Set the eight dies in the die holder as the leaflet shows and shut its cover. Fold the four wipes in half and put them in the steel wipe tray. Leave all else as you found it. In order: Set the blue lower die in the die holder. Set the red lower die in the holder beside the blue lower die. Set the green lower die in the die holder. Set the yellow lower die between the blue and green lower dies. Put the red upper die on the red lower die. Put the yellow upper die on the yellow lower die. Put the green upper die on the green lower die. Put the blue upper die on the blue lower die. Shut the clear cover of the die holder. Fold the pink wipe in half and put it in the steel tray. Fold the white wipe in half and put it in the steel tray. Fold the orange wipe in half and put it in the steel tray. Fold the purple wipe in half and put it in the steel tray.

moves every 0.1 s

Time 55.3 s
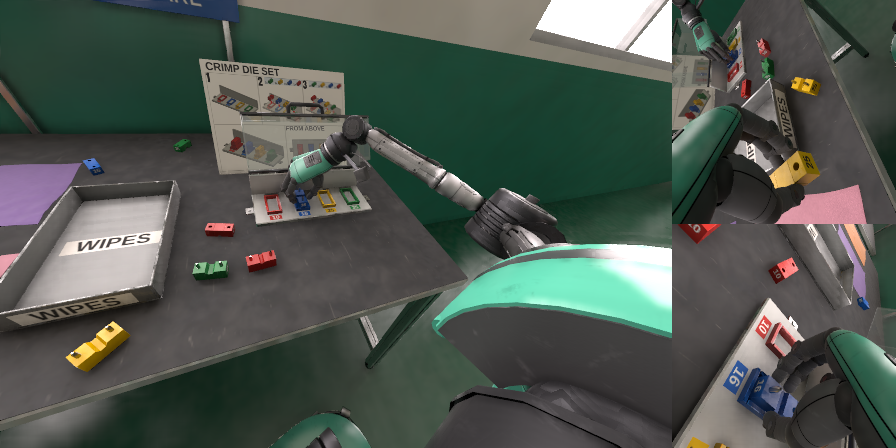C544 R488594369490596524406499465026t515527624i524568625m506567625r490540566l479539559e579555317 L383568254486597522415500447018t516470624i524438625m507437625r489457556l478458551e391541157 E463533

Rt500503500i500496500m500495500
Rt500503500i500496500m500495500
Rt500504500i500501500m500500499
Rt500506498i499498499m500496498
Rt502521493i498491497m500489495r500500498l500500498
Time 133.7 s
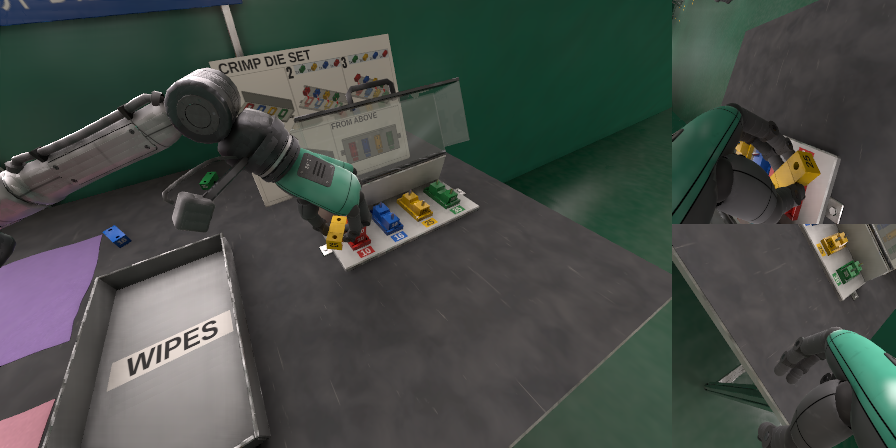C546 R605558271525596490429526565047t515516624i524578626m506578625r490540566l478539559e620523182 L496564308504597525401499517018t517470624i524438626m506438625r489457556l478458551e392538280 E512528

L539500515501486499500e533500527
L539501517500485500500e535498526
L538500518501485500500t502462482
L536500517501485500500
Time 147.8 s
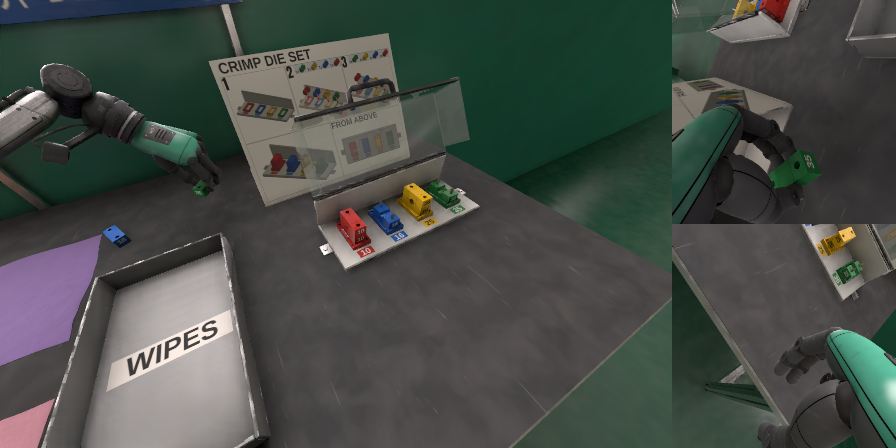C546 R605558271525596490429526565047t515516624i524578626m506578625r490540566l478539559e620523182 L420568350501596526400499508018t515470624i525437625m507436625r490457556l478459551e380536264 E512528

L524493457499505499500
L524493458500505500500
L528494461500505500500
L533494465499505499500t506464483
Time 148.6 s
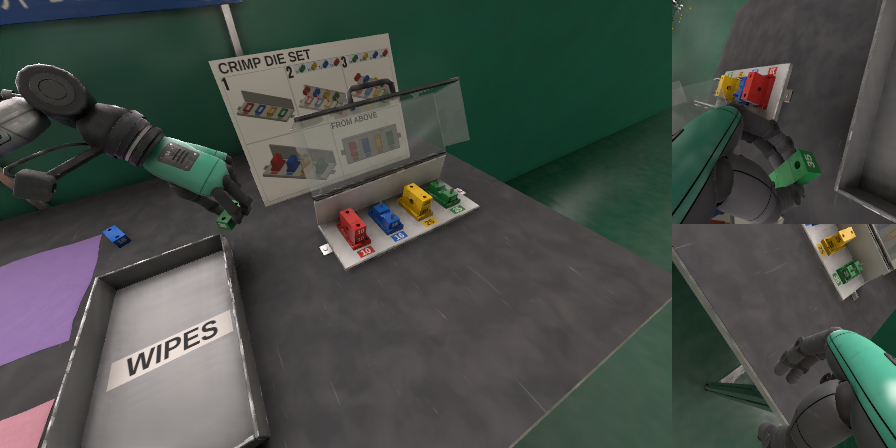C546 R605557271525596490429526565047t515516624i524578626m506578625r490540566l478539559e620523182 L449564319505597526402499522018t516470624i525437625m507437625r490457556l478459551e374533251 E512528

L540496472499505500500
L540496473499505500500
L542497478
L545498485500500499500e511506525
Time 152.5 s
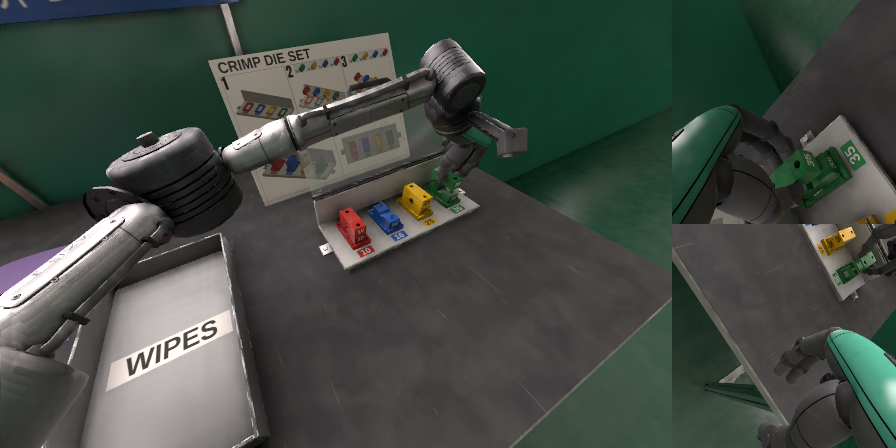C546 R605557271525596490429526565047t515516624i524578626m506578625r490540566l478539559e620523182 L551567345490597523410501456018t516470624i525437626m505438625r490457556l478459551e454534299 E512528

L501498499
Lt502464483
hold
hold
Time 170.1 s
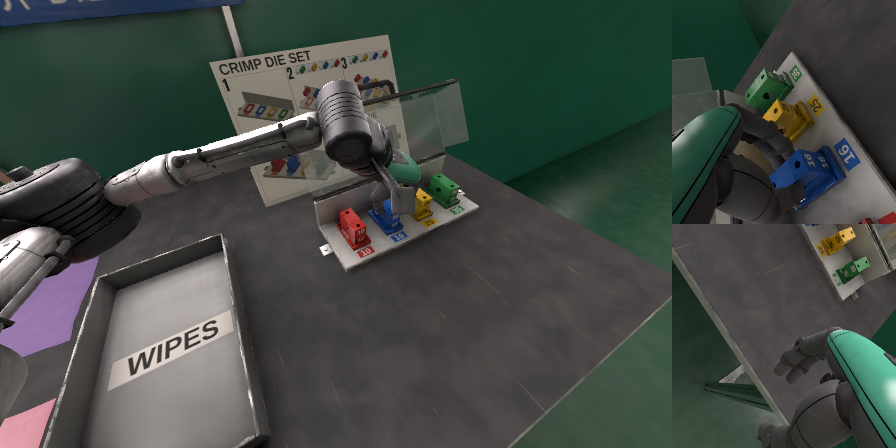C546 R605558271525596490429526565047t515516624i524578626m506578625r490540566l478539559e620523182 L518572329489596524410501456018t516470624i524438625m508438626r490457555l478458551e419539296 E512528

hold
L500502500t501480494i498510497m499510496
Lt500499500i500500501m500501500
Lt500501500i500499500m500499500
Lt500501500i500498500m500498500
Lt500501499i500498499m500498499
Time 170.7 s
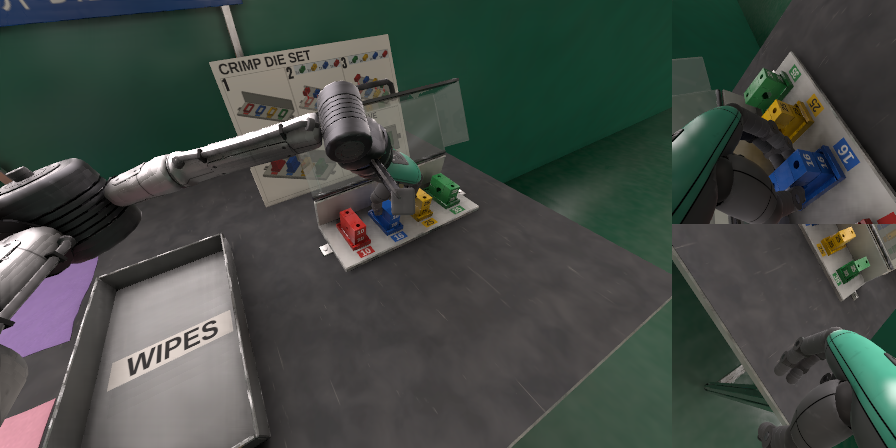C546 R605558271525596490429526565047t515516624i524578626m506578625r490540566l478539559e620523182 L518572329489596524410501456022t516473624i524436626m508436626r490457555l478458551e419539296 E512528

Lt500502500i500497500m500497500
Lt500507500i500492500m500492500r500502504l501502502
Lt500512500i500488500m499487500l500501502
Li500489500r500502507l500501504
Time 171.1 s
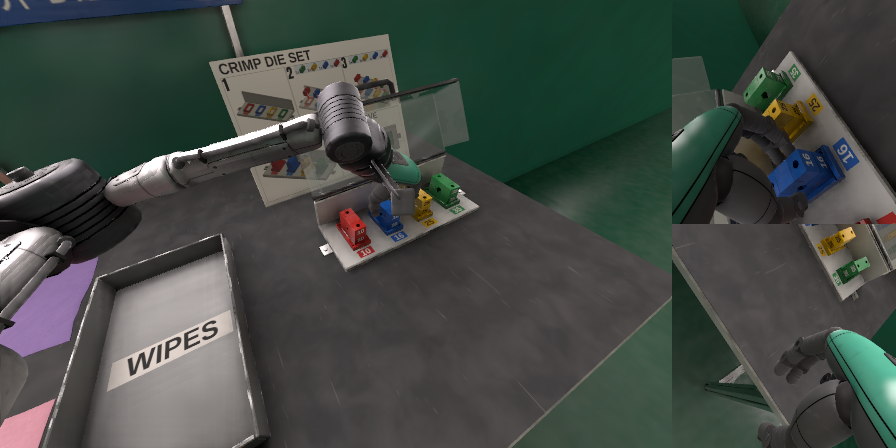C546 R605558271525596490429526565047t515516624i524578626m506578625r490540566l478539559e620523182 L518572329489596524410501456041t515481624i524426626m507426626r490459559l478459553e419539296 E512528

Lt500506500l500501503
Li500498500l501503504
Lr500500502l501502503
Lr500500502l501501504
Lr500500502
Lr500500502
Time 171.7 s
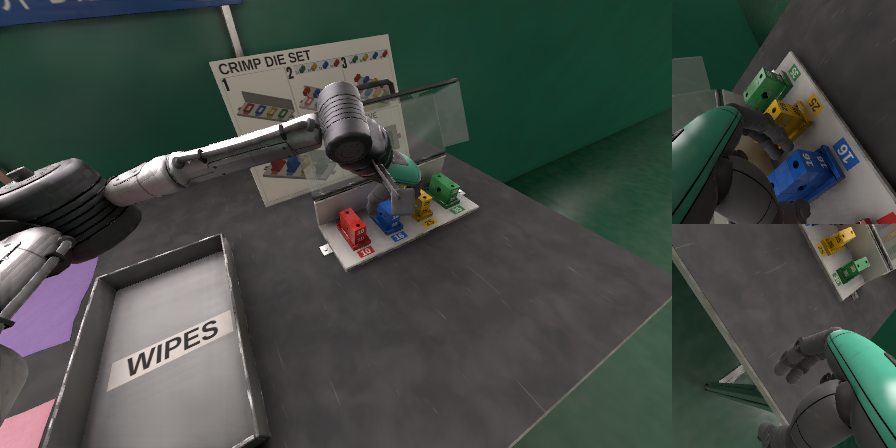C546 R605558271525596490429526565047t515516624i524578626m506578625r490540566l478539559e620523182 L518572329489596524410501456048t515485624i524422626m507422625r490459565l479461559e419539296 E512528

hold
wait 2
L500490495
L501481490
L498478482500503500500
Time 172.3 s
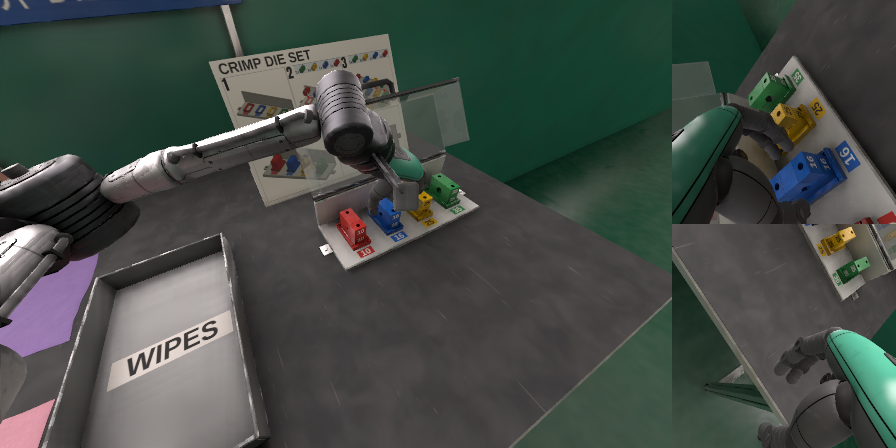C546 R605558271525596490429526565047t515516624i524578626m506578625r490540566l478539559e620523182 L518568327489596524410501456048t515485624i524422626m507422625r490459566l479461560e419538296 E512528

L492482477500506500500
L481488477500510500500
L472495480499513500500
L467498481499515501500
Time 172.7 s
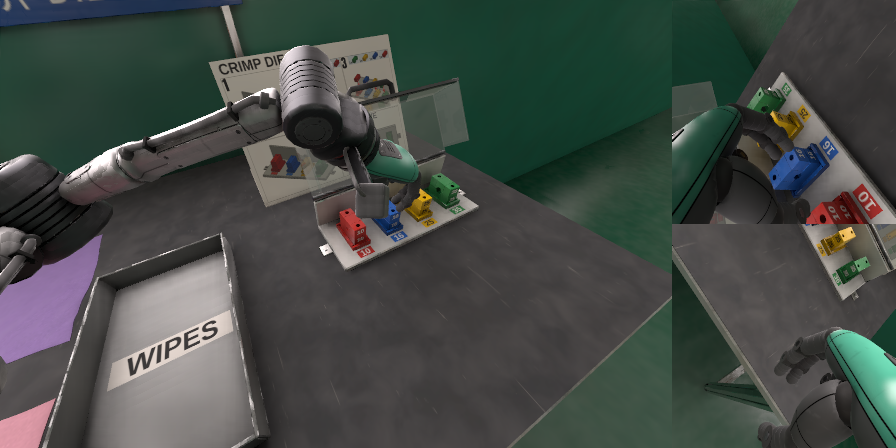C546 R605558271525596490429526565047t515516624i524578626m506578625r490540566l478539559e620523182 L512563318493596526405501468048t515485624i524422626m507422625r490459566l479461560e410537293 E512528

L467498481499516501500
L467499481499516501500e463498476
L467499482499516500500
L466498483499515500500
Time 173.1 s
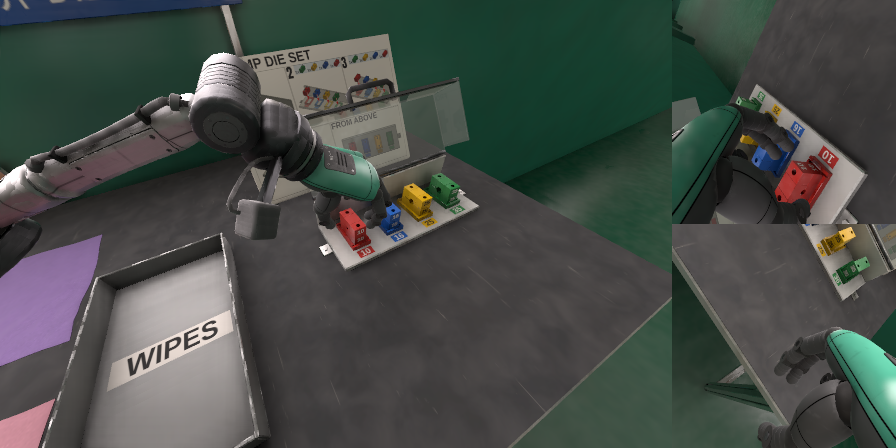C546 R605558271525596490429526565047t515516624i524578626m506578625r490540566l478539559e620523182 L500563311497596527401500488048t515485624i524422626m507422625r490459566l479461560e395537283 E512528

L464498485499513501500
L460498487499509501500
L457498488499507500500
L455498489499506500500
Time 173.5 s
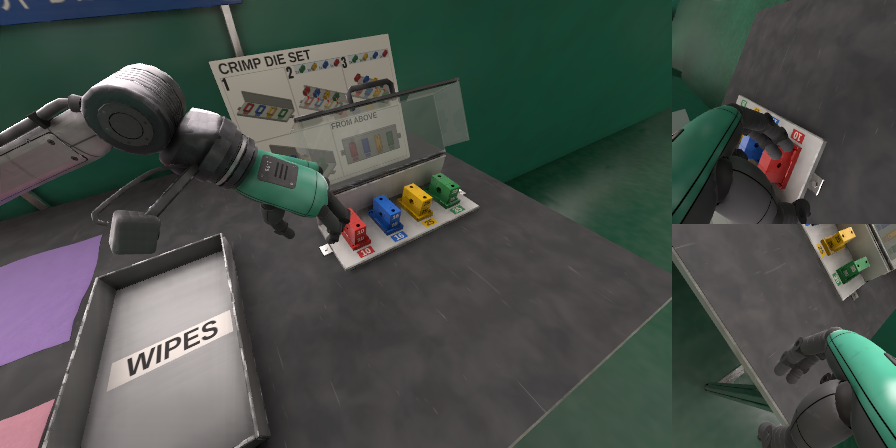C546 R605558271525596490429526565047t515516624i524578626m506578625r490540566l478539559e620523182 L484562304501596526400500505048t515485624i524422626m507422625r490459566l479461560e381535267 E512528

L455498489499505501500
L455498489499504501500
L455498489499505500500
L454498489499505500500
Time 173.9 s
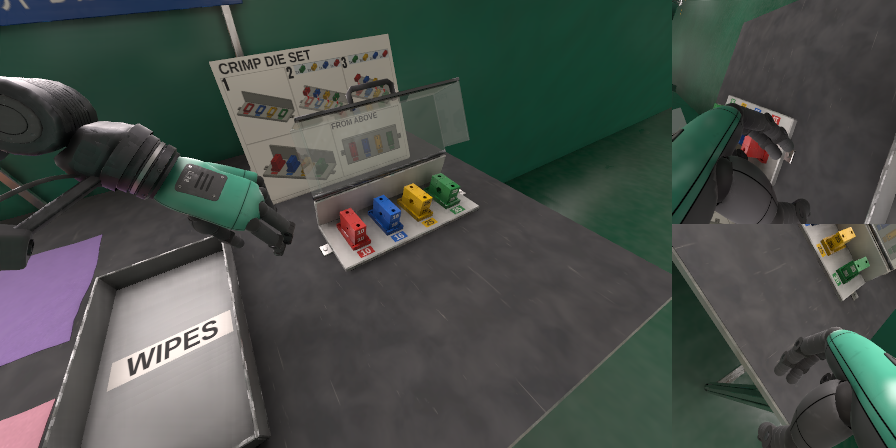C546 R605558271525596490429526565047t515516624i524578626m506578625r490540566l478539559e620523182 L464561299503596526401500513048t515485624i524422626m507422625r490459566l479461560e372530246 E512528

L456498490499505501500e491490452
L464499492499504501500e495497464
L474499494500503500500e499498475
L486499497
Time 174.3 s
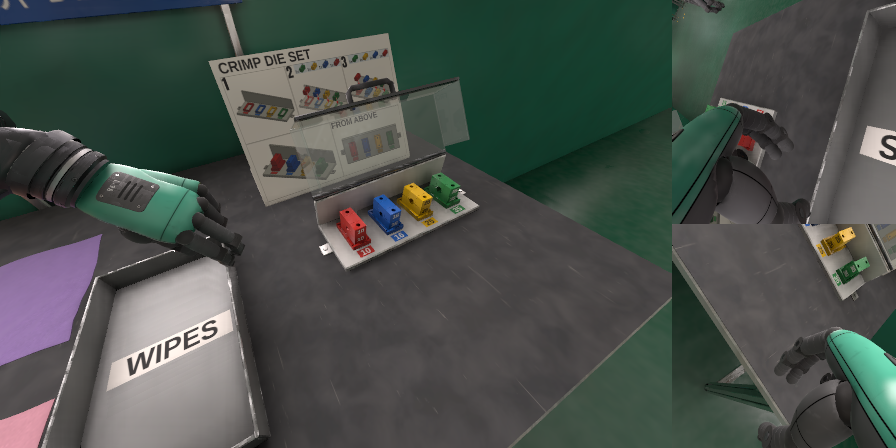C546 R605557271525596490429526565047t515516624i524578626m506578625r490540566l478539559e620523182 L449560295505596526402500519048t515485624i524422626m507422625r490459566l479461560e370527229 E512528

L494500499
hold
hold
R492495506501501502500t500504500i500497500m500497500
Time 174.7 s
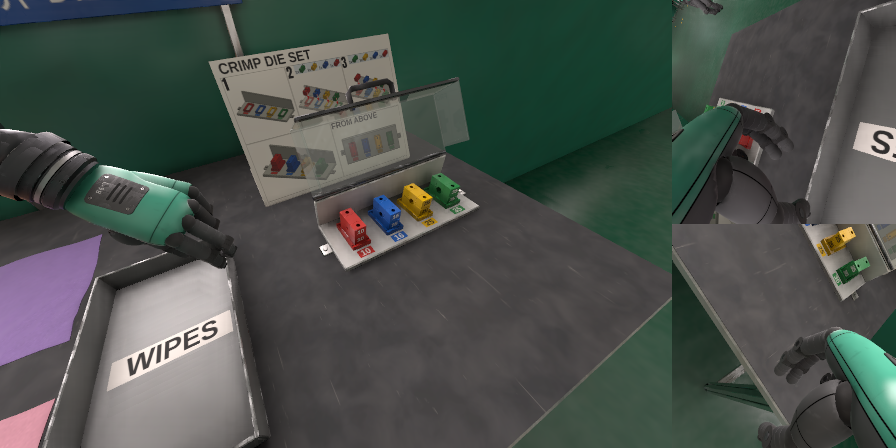C546 R605558271525596490429526565047t515516624i524578626m506578625r490540566l478539559e620523182 L447560295505596526402500519048t515485624i524422626m507422625r490459566l479461560e370527228 E512528

R483490514503502504500t500506500i500494500m500495500
R475486521504503505500m500495500
R471484525505503506500t500505500i500494500m500495500
R469483526505503507500t500504499i500497499m500498499
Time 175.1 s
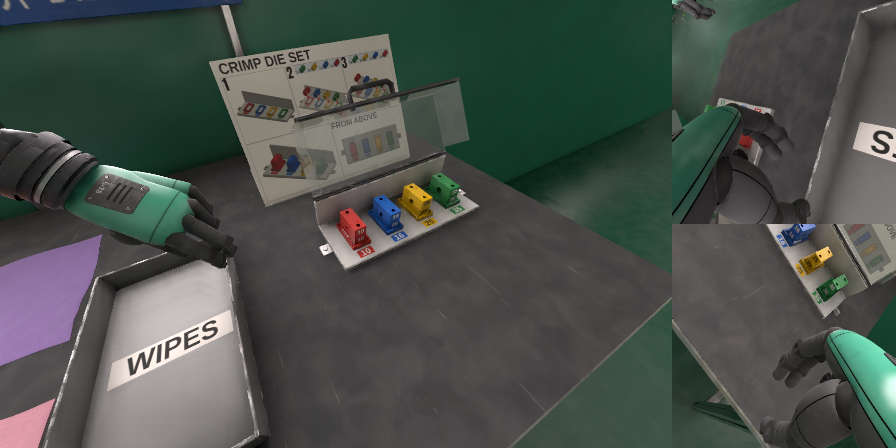C546 R595552279518598494430517569036t515521624i524572626m506572625r490540566l478539559e623527191 L447560295505596526402500519048t515485624i524422626m507422625r490459566l479461560e370527228 E512528

R468483526505504508500t501514497i499492498m500493498r500500498l501500498
R468482527505504508500t500501500i500499500m500499500r500499500l501500500
R468482527506504507500t500507498i500495499m500496499r500500499l500500499
R468483527506504507500t499494501i501503501m500502501r500500501l500500501
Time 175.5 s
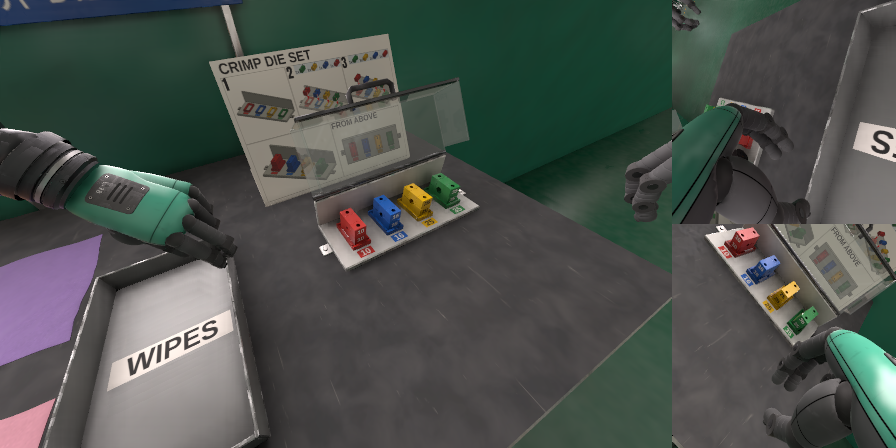C546 R582545291507600500433505574025t516528623i523567625m506569625r490540565l479539559e624533206 L447560295505596526402500519048t515485624i524422626m507422625r490459566l479461560e370527228 E512528

R468483526506503507500t499496501
R468483526505503507500
R468482526505504507500e494504535
R468483527506504508500e493501531
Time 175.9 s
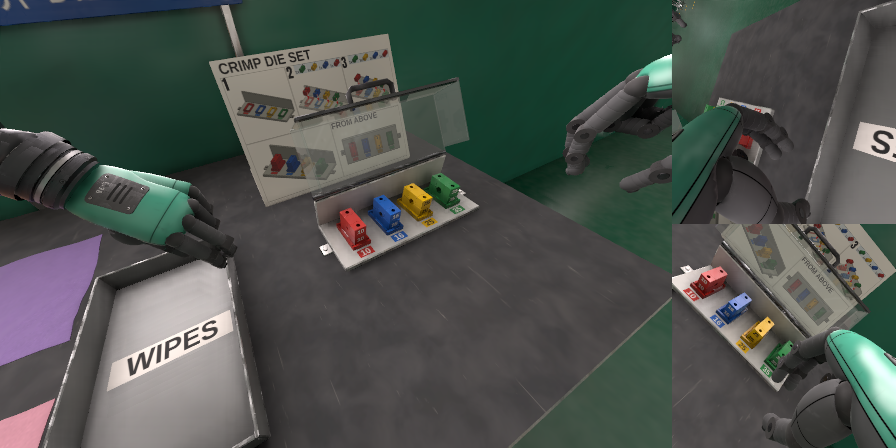C546 R568538302498600507437493577031t515524624i524569625m506570625r490540566l479539559e623536221 L447560295505596526402500519048t515485624i524422626m507422625r490459566l479461560e370527228 E512528

R468483527506504507500
R467484527504504505500
R467484528502504503500
R467485529500504501500
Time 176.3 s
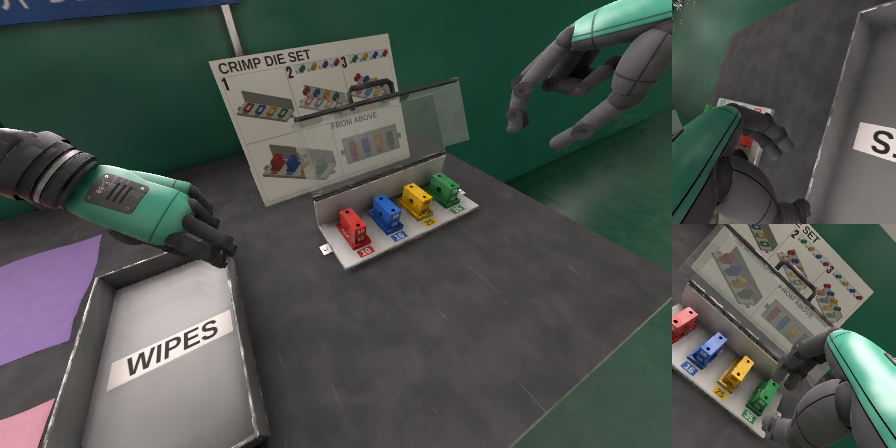C546 R553531314491599513442484580031t515524624i524569625m506570625r490540566l479539559e617536237 L447560295505596526402500519048t515485624i524422626m507422625r490459566l479461560e370527228 E512528

R466486530499504499500
R466486530499504499500
R467486529499505499500
R467486529498505499500
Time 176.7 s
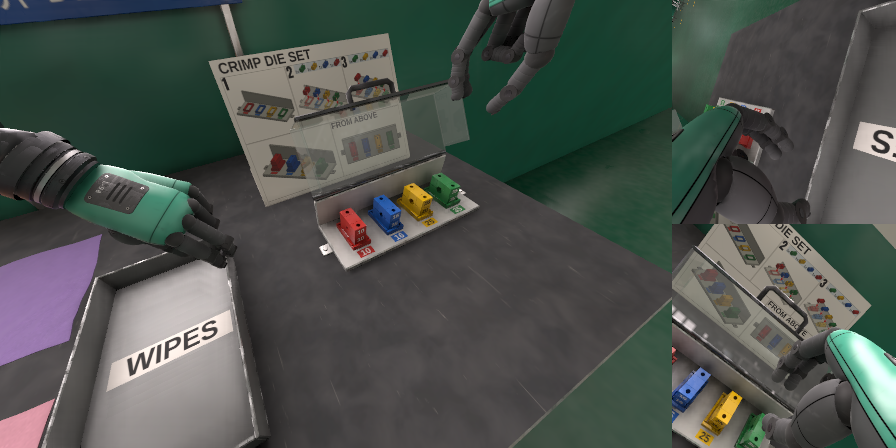C546 R539525327492599511447487584031t515524624i524569625m506570625r490540566l479539559e605530255 L447560295505596526402500519048t515485624i524422626m507422625r490459566l479461560e370527228 E512528

R467486529498504499500e467478529
R466486530499504499500
R467486530499505498500
R469489531499504499500
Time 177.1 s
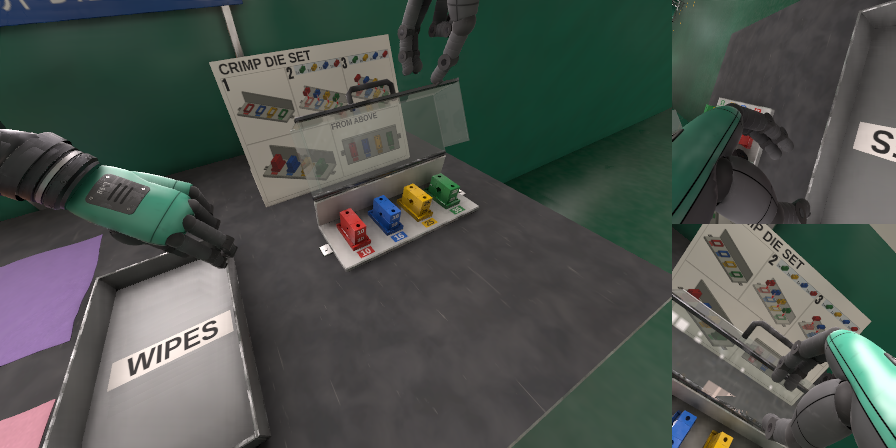C546 R527520338495600508451490587031t515524624i524569625m506570625r490540566l479539559e590521267 L447560295505596526402500519048t515485624i524422626m507422625r490459566l479461560e370527228 E512528

R471493533500503499500
R475500537
R479504538501501500500
R485506532
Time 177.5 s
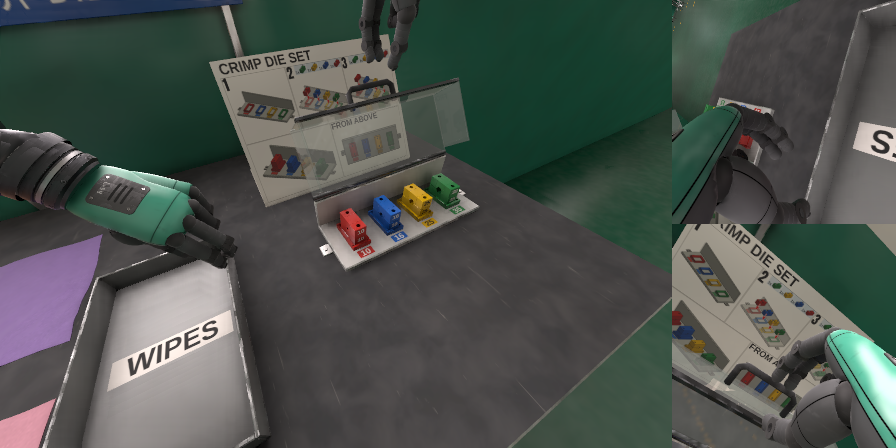C546 R514518354496600507455492589031t515524624i524569625m506570625r490540566l479539559e572516273 L447560295505597526402500519048t515485624i524422626m507422625r490459566l479461560e370527228 E512528

R489505524
R495503513
hold
hold
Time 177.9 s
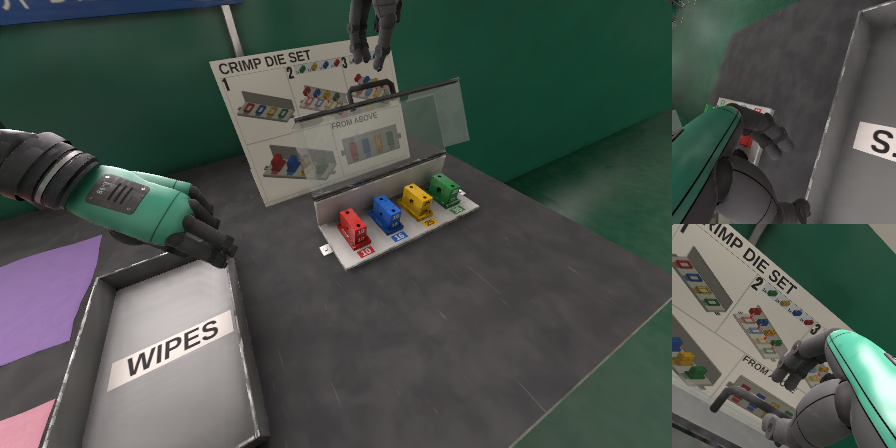C546 R511520361496600508455491589031t515524624i524569625m506570625r490540566l479539559e565515275 L447560295505596526402500519048t515485624i524422626m507422625r490459566l479461560e370527228 E512528

R501500500500500500500
hold
hold
R500504500t500503500i500497500m500498500
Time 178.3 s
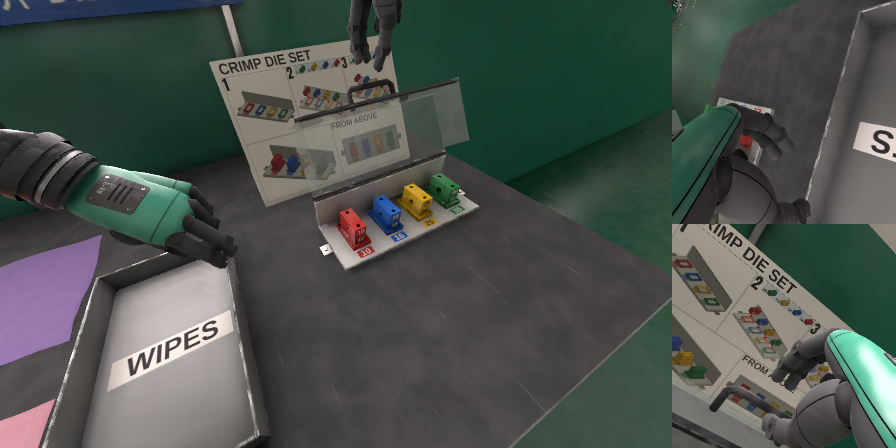C546 R511520361496600508455492589031t515524624i524569625m506570625r490540566l479539559e565515275 L447560295505596526402500519048t515485624i524422626m507422625r490459566l479461560e370527228 E512528

R500508500t500504500i500498500m500499500
R500513501t501516496i499492498m500493498r500500498l500500499
R500515502t500503500i500498500m500497500r500500501l500500501
R500516502t501510498i499494499m500495499r500500499l500500499
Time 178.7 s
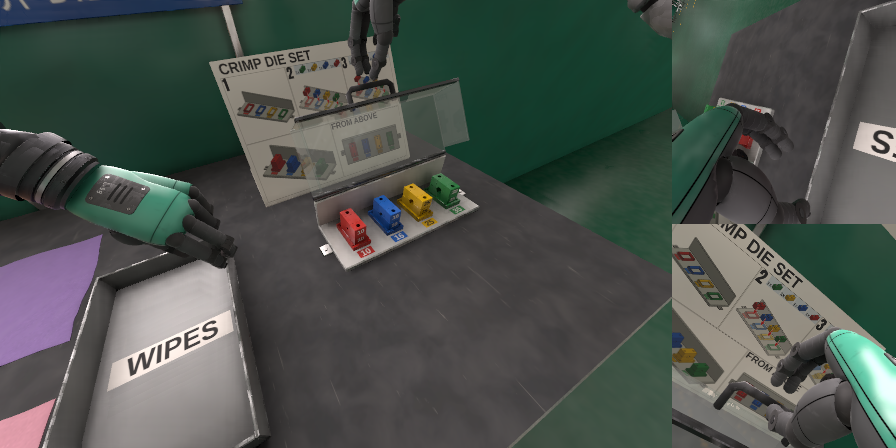C546 R511524361496600508455492589018t515533623i524564625m506566624r490540565l479539559e567518275 L447560295505596526402500519048t515485624i524422626m507422625r490459566l479461560e370527228 E512528

R499516501t500494502i500502501m500501501r500500501l500500501
R499514501
R499510501m500501501
hold
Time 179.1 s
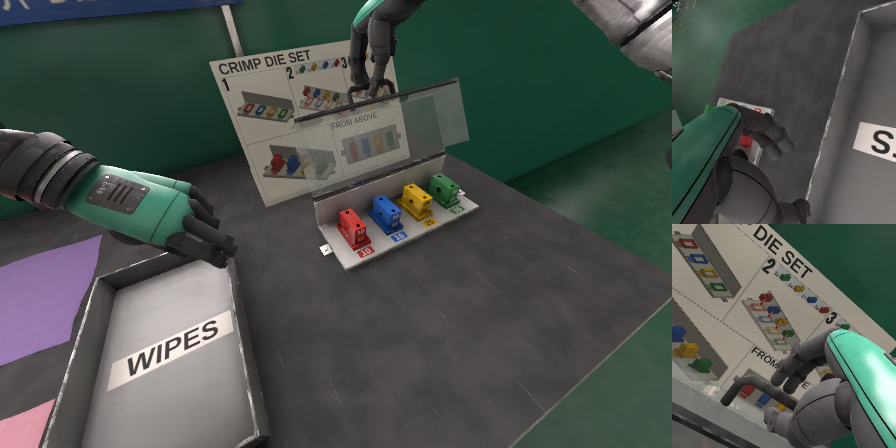C546 R510531362496600508455491589021t515529624i523565625m506565625r490540566l478539560e568521276 L447560295505596526402500519048t515485624i524422626m507422625r490459566l479461560e370527228 E512528

hold
hold
Rt500506500i500495500m500495500
hold
Ri500495500m500495500
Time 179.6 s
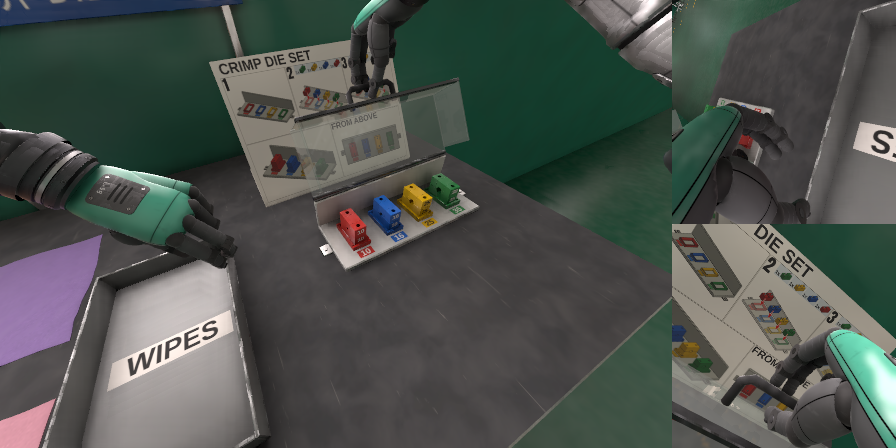C546 R510531362496600508455492589015t515532625i523562625m506562625r490540566l478539560e568521276 L447560295505596526402500519048t515485624i524422626m507422625r490459566l479461560e370527228 E512528

Rt500505500i500495500m500495500
Rt500504500i500495500m500495500
Rt500504500i500495500m500495500
Rt500505500i500494500m500495500
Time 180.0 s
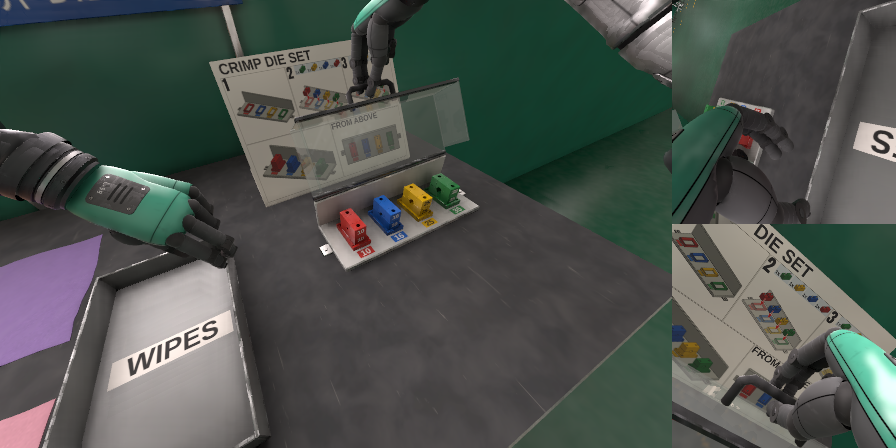C546 R510531362496600508455492589004t515537625i524556626m506556625r490540566l478539560e568521276 L447560295505596526402500519048t515485624i524422626m507422625r490459566l479461560e370527228 E512528

Rt500505500i500494500m500495500
Rt500503499i500498499m500498499
Rt501510496i499495497m499496497r500500498l501500498
R500500499t501516493i498493496m499494496r500500497
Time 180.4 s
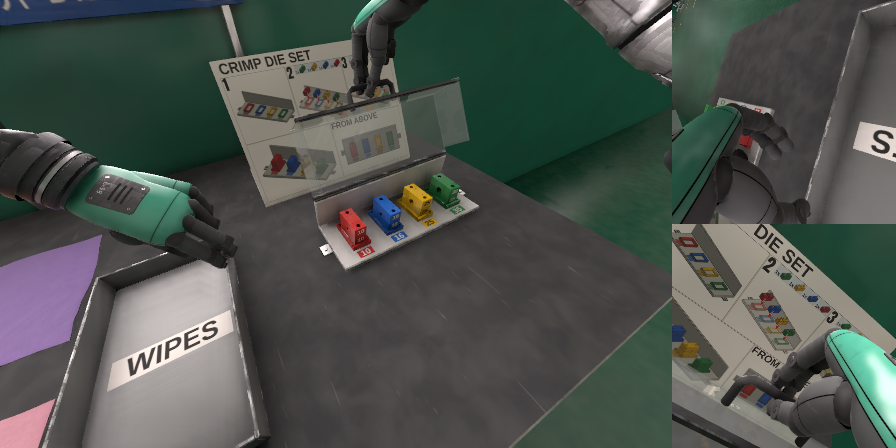C546 R510531362496600508455492589001t515539625i524554626m506554625r490540566l479539559e568521276 L447560295505597526402500519048t515485624i524422626m507422625r490459566l479461560e370527228 E512528

Rt502517493i498492497m499493496l501500497
Ri498492497r500500497
Rr500500497l501500498
Rl500500498
Rr500500497l500500498
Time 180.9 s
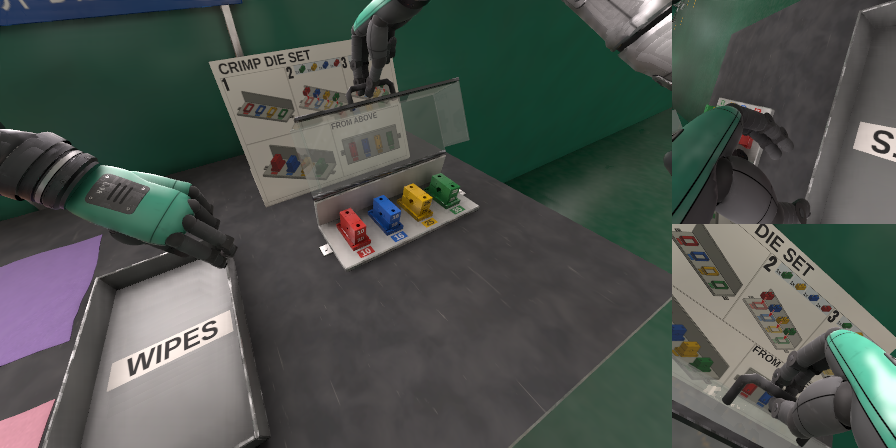C546 R510531362496600508455492589000t515541624i524554625m506553624r490540561l479540555e569522276 L447560295505596526402500519048t515485624i524422626m507422625r490459566l479461560e370527228 E512528

hold
Rr500501497l500501498
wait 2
R502496495501500501500t501515494i498492497r500501498l500501498e508497498
R505493490502500501500
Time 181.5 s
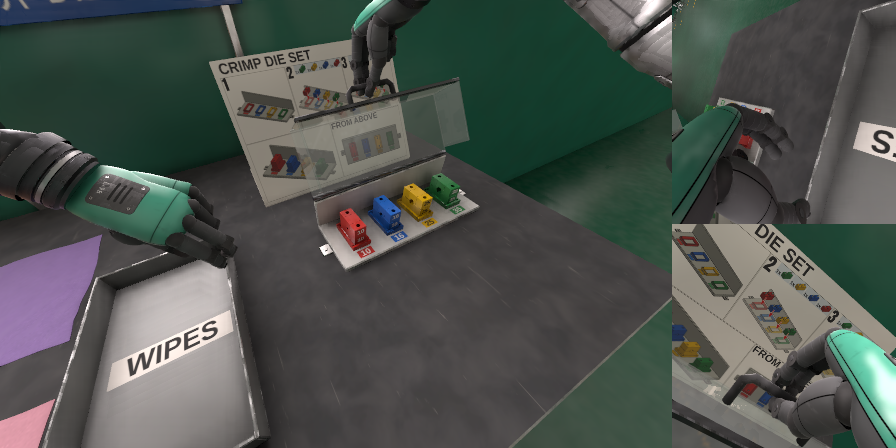C546 R511531361496600508455491589000t515541624i524554625m506553624r490541558l479541553e570521275 L447560295505597526402500519048t515485624i524422626m507422625r490459566l479461560e370527228 E512528

R509491483503500501500
R511490478504500502500r499501499l500501499
R513489475504500502500
R513491475503500502500
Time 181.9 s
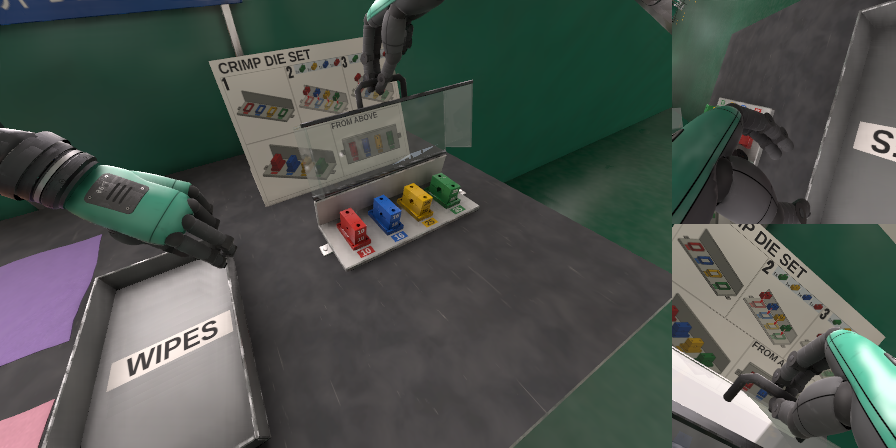C546 R514528354494599513455486588000t515541624i524554625m506553624r490542556l478542551e581524272 L447560295505597526402500519048t515485624i524422626m507422625r490459566l479461560e370527228 E512528

R513494475503500502500
R513496474503500502500
R514497474504500502500
R513499474504500502500
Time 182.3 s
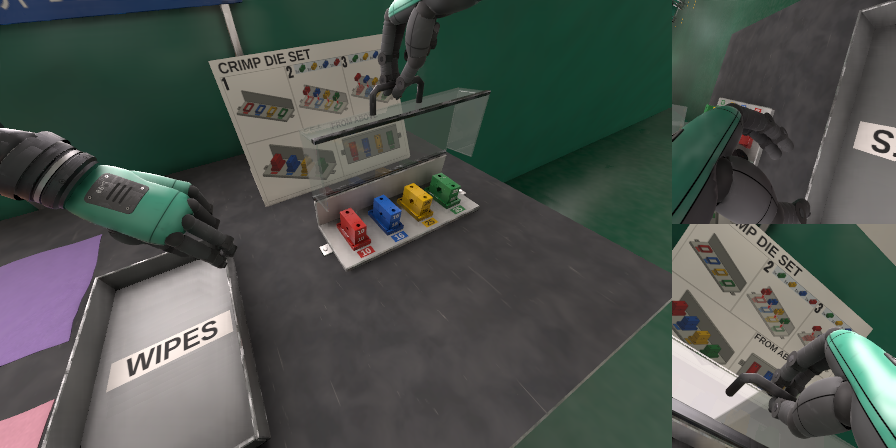C546 R520528343491598519456479587000t515541624i524553625m506552624r490542556l478542551e592528266 L447560295505597526402500519048t515485624i524422626m507422625r490459566l479461560e370527228 E512528

R513501475503500502500
R513503475503500502500
R513505475503500502500e524508479
R513506475504499501500
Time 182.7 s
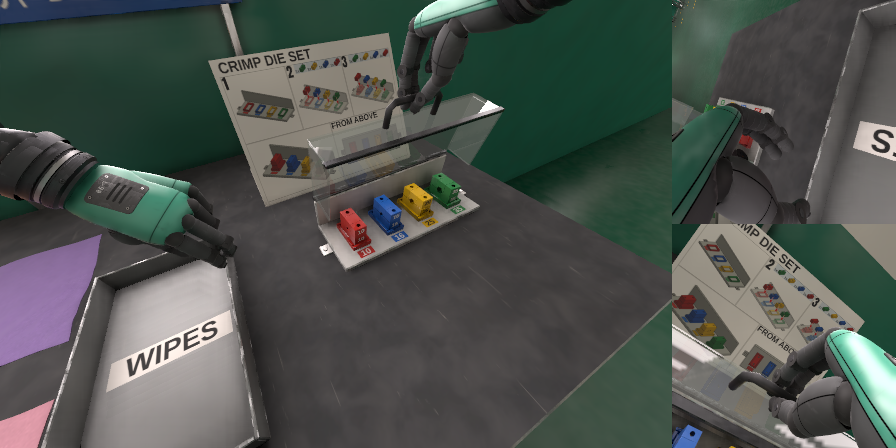C546 R525530333488596524457473586000t516542623i524553625m506552624r490542556l478542551e602532258 L447560295505597526402500519048t515485624i524422626m507422625r490459566l479461560e370527227 E512528

R512508476504499501500
R512510478503500502500
R512512479503500502500
R512514479504500502500t500513495i498491496m500496498r500501500
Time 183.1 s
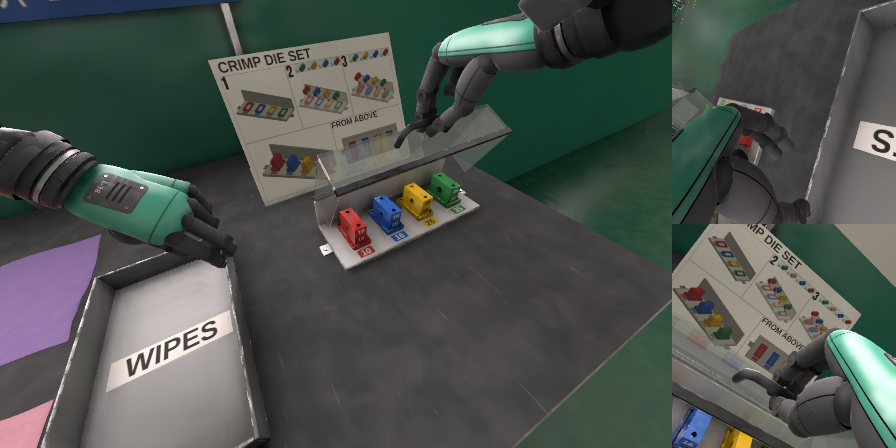C546 R528535326486595529457468584000t516543623i524553625m506551624r490542556l478542551e610537248 L447560295505597526402500519048t515485624i524422626m507422625r490459566l479461560e370527227 E512528

R511516480504500502500
R510517481503500502500
R510518483503500502500
R509520484504500502500
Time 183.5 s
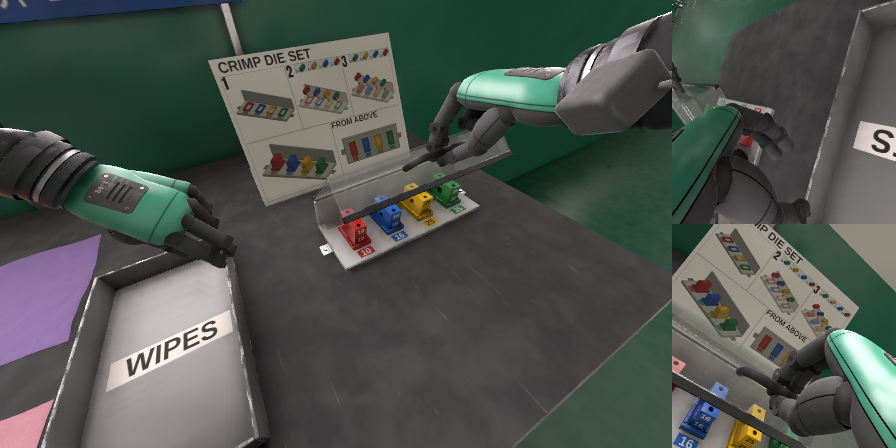C546 R533543318482592535458461582000t516543623i524553625m506551624r490543556l478542551e617541237 L447560295505597526402500519048t515485624i524422626m507422625r490459566l479461560e370527227 E512528

R508522486504500502500
R508523487504500502500t500511496m500495498
R507525489503500502500 L501499499
R506526491503500502500
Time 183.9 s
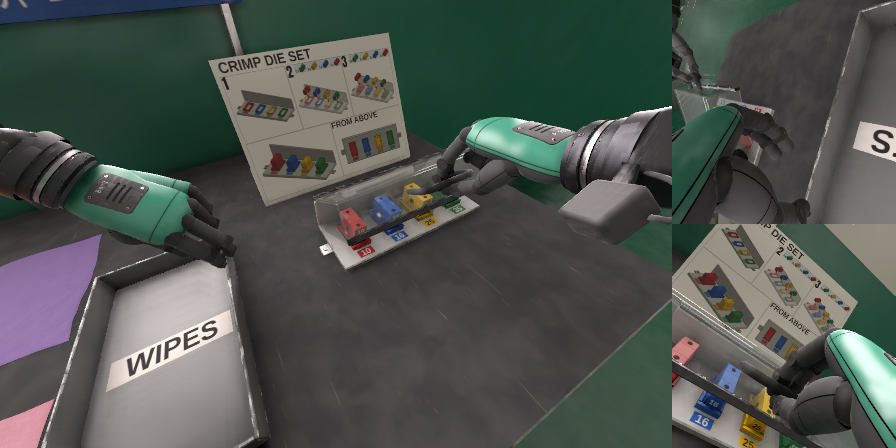C546 R535553313480589540460455580000t516544623i524553625m506551624r490543556l478542551e621544225 L447560295505597526402500519048t515485624i524422626m507422625r490459566l479461560e370527228 E512528

R505527493504500501500
R504527495504500501500
R503525497503500502500e502502485
R502521498502500502500e501502490
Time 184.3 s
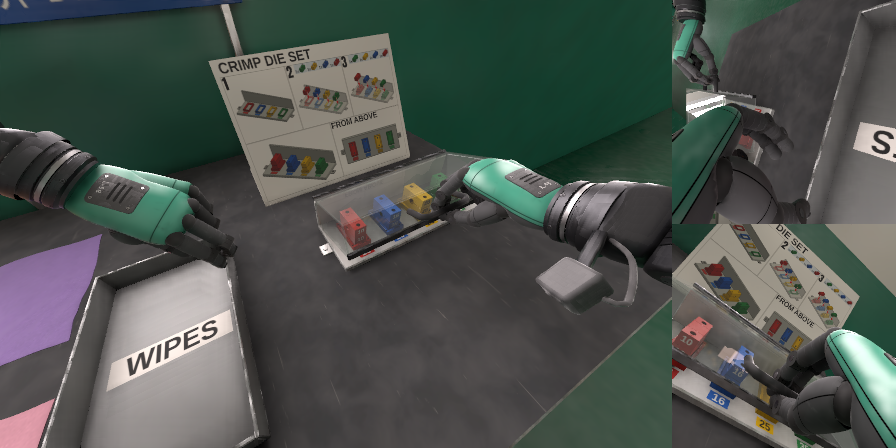C546 R536564311477586545461450577000t516544623i524552624m506550624r490543556l478542551e622546217 L447560295505597526402500519048t515485624i524422626m507422625r490459566l479461560e370527228 E512528

R501517499502500501500t501513495i498493498m499495498e500503494
R501514500e500504496
R501507500501500500500e500502497
Ri498492497e500501499
